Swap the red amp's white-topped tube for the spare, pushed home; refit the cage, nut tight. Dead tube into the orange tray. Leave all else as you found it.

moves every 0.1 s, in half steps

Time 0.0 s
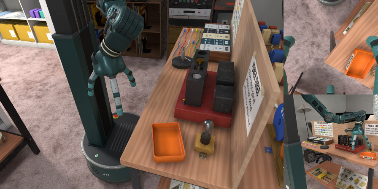C538 R470601383500600500597500475148t500416653i573542653m427542653e470545443

hold
B501500495
B502500481
B504500462
R497500499 B506500446
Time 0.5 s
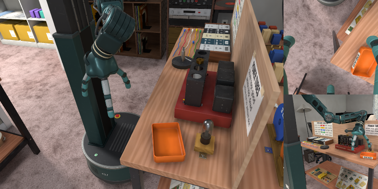C538 R464601382500600500596500471148t500416653i573542653m427542653e468545441

B507500436
B507500432
B507500435
B506500445
B505500459
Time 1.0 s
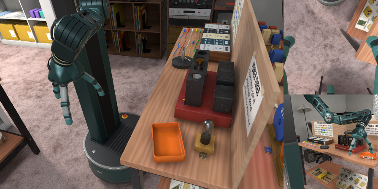C538 R438601377500600500586500448148t500416653i573542653m427542653e456545434

B503500477
R503500501
hold
hold
hold
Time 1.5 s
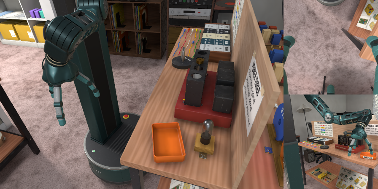C538 R435601377500600500584500446148t500416653i573542653m427542653e454545433

hold
hold
R513498500497494499500t500505500i495497500m505497500
R530496501492486497500t500511500i491495500m509495500
R550494507489474496500t500511500i490494500m510494500
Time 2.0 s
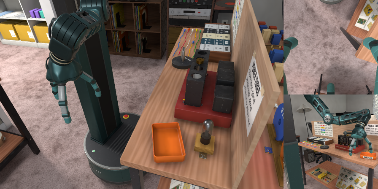C538 R439601377501600497588497452135t500424653i566538653m434538653e456546435

R564490508487468497500t500509500i491495500m509495500
R573488513489464496500t500506500i491495500m509495500
R574486515491462495500t500505500i491495500m509495500
R573486517491462495500t500505500i491495500m509495500
R574486519492462497500t500507500i491495500m509495500
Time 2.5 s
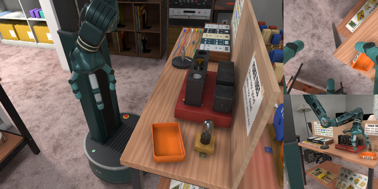C538 R459597380507599489598491484107t500434653i552530653m448530653e463554447

R573486522495462498500t500508500i491495500m509495500
R574486524496462497500t500508500i490494500m510494500
R573486526496460497500t500508500i490494500m510494500
R573484526497460499500t500508500i490494500m510494500
R571486527497462499500t500508500i489494500m511494500
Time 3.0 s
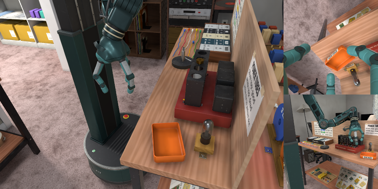C538 R478593387512599489598491520076t500448653i537522653m463522653e468558455

R571486527498462501500t500509500i490494500m510494500
R571486530498460501500t500512500i495497500m505497500
R573484531500460500500t500512500i496498500m504498500
R572486533500462500500t500505499i498499499m502499499
R570486533499462503500t500509497i487492495m513492495
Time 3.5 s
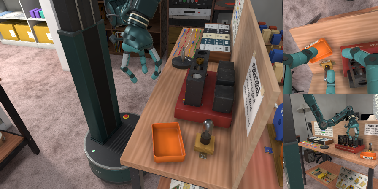C538 R497590395514599492585492552053t500462652i529517652m471517652e473559461

R570486533499460503500t500503500i499500500m501500500
R570486534499460503500t500505499i496497499m504497499
R569486535500462504500t500501501i506503502m494503502
R568486538500462504500
R568486538500462504500
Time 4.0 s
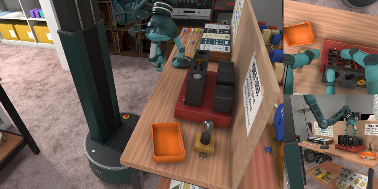C538 R513586404512599496564496576047t500467652i527516652m473516652e479559464

R568486538500462504500
R568486538500462504500
R569486540500462504500
R567486541501462506500
R565486541502462508500
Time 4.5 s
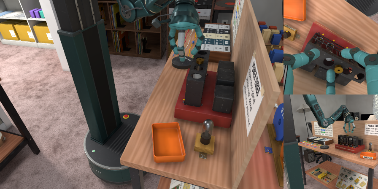C538 R532582415506600499531499595050t500467652i529516652m471517652e487557467

R565486541500462509500
R561486541500464509500
R548488534499472507500
R534492523500480504500
R517496512
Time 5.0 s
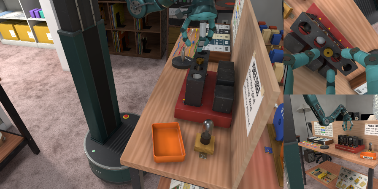C538 R545580424500600500506500600050t500467652i529516652m471517652e495554469

R504498504500496500500
hold
hold
R502506499502510499500t500502500i498499500m502499500
R504510498502522499500t500504500i496498500m504498500
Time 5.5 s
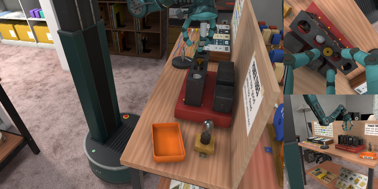C538 R545580424500600500507500600049t500467652i528516652m472516652e495554469

R505514497500530500500t500504500
R507514496500534500500t500508497i490494496m510494496
R508514498500534500500t500501500i499499500m501499500
R506516499500534500500t500507498i491495497m509495497
R506516499500534500500t500514495i482490492m518490492
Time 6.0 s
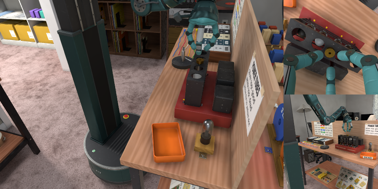C538 R546584423500600500539500592028t500476650i519511650m481511650e499552468

R505516497500536500500t500498501i504502501m497502501
R506522499500532500500t500492503
R506528499500528500500i513507505m487507505
R504532498500518500500
R500534500
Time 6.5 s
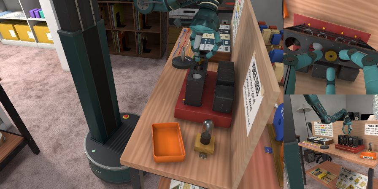C538 R548591423500600500559500580039t500472652i524514652m476514652e502550466

R498530501
R500524500
R500514500
hold
hold
hold
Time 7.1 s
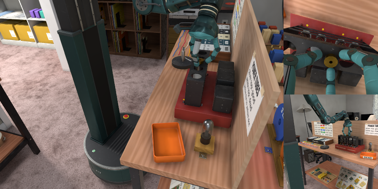C538 R548595423500600500559500581040t500472652i524514652m476514652e501551467

Rt500505500i496498500m504498500
Rt500510500i491495500m509495500
Rt500506498i492495497m508495497
Rt500501500i499500500m501500500
Rt500503501i501500501m499501501
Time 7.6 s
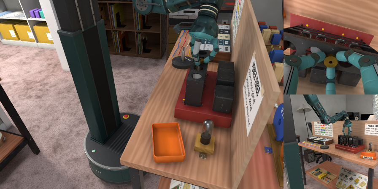C538 R548595423500600500559500581027t500479652i519511652m481511652e501551467

Rt500510496i487492494m513492494
Rt500521489i473484483m527485483
Rt500527483i466480474m533481474
R500498500500484500500i468481475m532481475
R502498499500456500500t500525485m532482476
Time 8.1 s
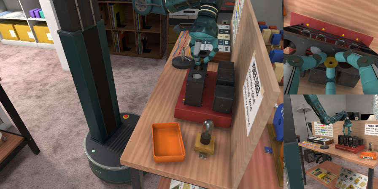C538 R548596423500600500553500585020t500483651i516509651m484509651e500551467

R502496499502426499500
R501496502501404497500
R501498502499396498500
R501498502499392498500
R501498502499398498500
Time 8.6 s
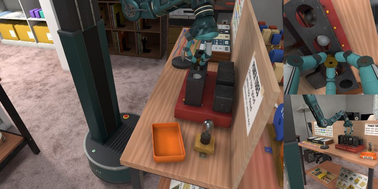C538 R548596423500600501468499595020t500483651i516509651m484509651e489557471

R501498502499412498500
R501496502499438498500
R500496500499470498500
hold
R501496502500500500500
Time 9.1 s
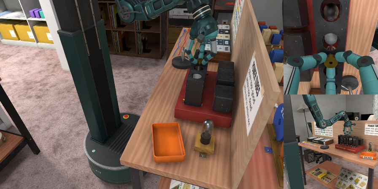C538 R548596423500600500436500577020t500483651i516509651m484509651e484559471

hold
Rt500513494i483490490m518489490
R501498502500502500500t500501500i499500500m501500500
Rt500499500i501500500m499500500
R501498502500500500500t500499500i501500500m499501500
Rt500499499i501500499m499501499
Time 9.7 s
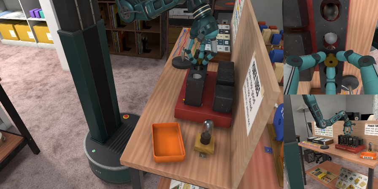C538 R548595423500600500436500577025t500480652i519511652m482511652e485559471

Rt500498499i501501499m498501499
R498500501t500493500i504503500m495503500
Ri505503500m495503501
R491500509t500495501i504502501
R478500524
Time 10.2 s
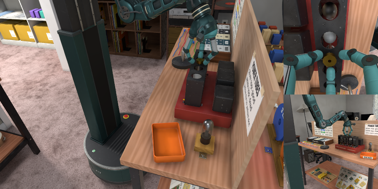C538 R547595424500600500436500577038t500473652i524514652m477513652e484559471

R488500530m499501501
R516500523t500501500
R537502506501498502500t500506499
R541502484t500506499
R527500464t500501500
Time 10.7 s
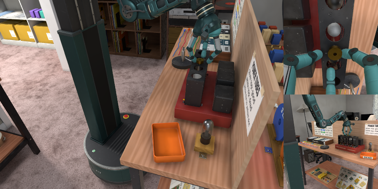C538 R552595426499600501436499577043t500473652i529517653m476514653e487558472

R505498451
R486500453i492496498
R466502468i492496498
R455502495i498499500
R453500523
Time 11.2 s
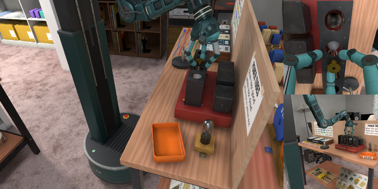C538 R547595419501600501436500577044t500472653i524514652m469518654e485558469

R464500540m507496498
R488500544m507496498
R519500538m502499499
R543502528
R551504513t500507498
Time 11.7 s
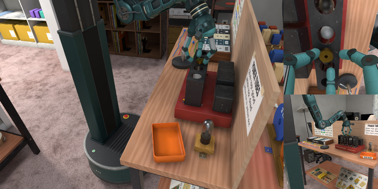C538 R548595427500600500436500577041t500469653i524514653m476514652e483560473

R543502488t500507498
R525498465t500502500
R504496449t500499500
R485500452i492496497
R466502468t500499500i492496497
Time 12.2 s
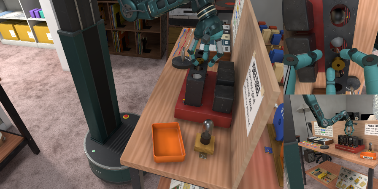C538 R550595419500600501436500577040t500472652i525514652m476514652e488557468

R456502497i498499499
R453500523m502499500
R464500540i501501501m507496499
R488500544m507496499
R518500536m502499499
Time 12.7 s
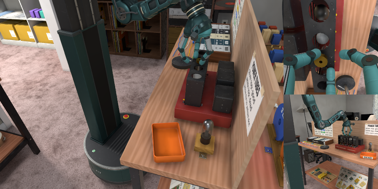C538 R543594425501600499436501577043t500467654i524514652m476514653e481560473

R543502528
R552504515t500507498
R546502489t500507498
R525498465t500502500
R502496450t500499500
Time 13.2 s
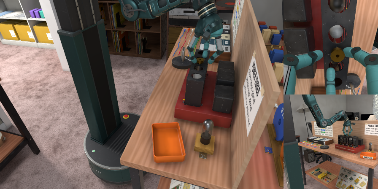C538 R552595424499600500436499577044t500473652i532518654m476514652e488558470

R484500450i492495498
R468502467t500499500i492495497
R458500496i498499499
R454500525m502499500
R462500541i501501501m507496499
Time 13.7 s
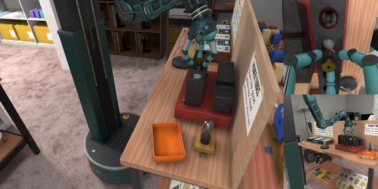C538 R544595421500600500436500577042t500472652i524514652m473516653e483559470

R486500545m507496499
R516500537m502499499
R543502528
R553504512t500508498m499500500
R546502489t500508499
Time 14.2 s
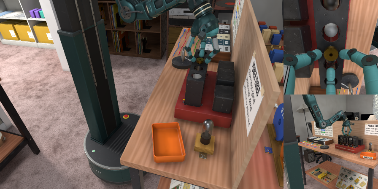C538 R551595427500600500436500577040t500472652i525514653m476514652e485559473

R526498467t500502500
R503496452t500499500
R484500450i492495498
R467502465t500499500i492495497
R458502496i498499499
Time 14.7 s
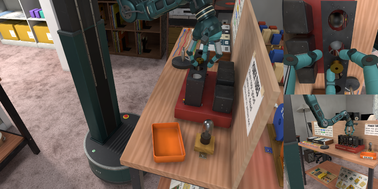C538 R549595418501600501436500577041t500472652i524514652m473516653e487558468

R454500525
R462500541m507496498
R486500545m507496498
R518500536m502499500
R545502527
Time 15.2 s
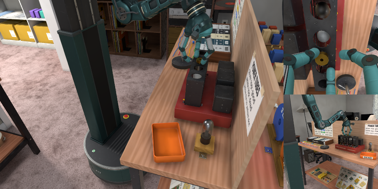C538 R545594426501600500436501577043t500466654i524514652m476514652e481560473

R553504512t500507498
R544502489t500507498
R524498468t500502500
R503496452t500500501
R484500450i492495499
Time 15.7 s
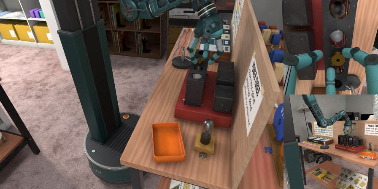C538 R551594421500600500436500577041t500472653i527516653m476514653e488557469

R467502465t500499500i492496498
R458502496i498499500
R454500525
R464500540i501501500m507496498
R486500545m507496498
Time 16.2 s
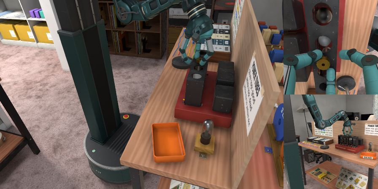C538 R544594423500600500436500577040t500472652i524514652m474515653e482560472

R518500536m502499499
R543502528
R553504512t500508498m499501500
R546500489t500507498
R526496467t500502499
